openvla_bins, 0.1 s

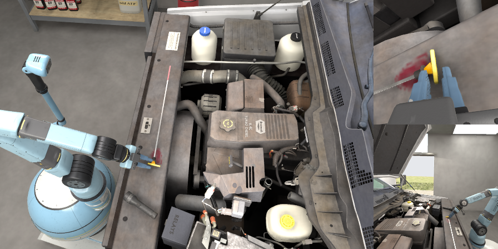R -171 171 1308, 68 35 64, -23 94 -27, 22. Camera 2322, 0 -55 -83

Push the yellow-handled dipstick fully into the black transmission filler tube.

128 128 128 128 128 128 0
